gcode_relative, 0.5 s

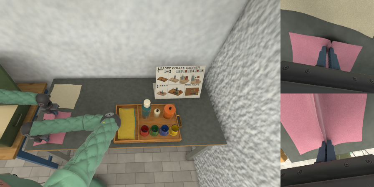R 400 236 853, 0 0 -100, 25 -97 0, 2. L 604 291 854, 0 0 -100, 25 -97 0, 8. Base. Camera 233 -463 1902, 57 10 -82, 22 -98 3

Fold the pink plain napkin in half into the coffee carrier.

T1 G91 G1 X0.0 Y-0.5 Z19.0 A0.0 B0.0 C0.0 S4.9
T2 G91 G1 X0.1 Y-0.3 Z18.4 A0.0 B0.0 C0.0 S7.3
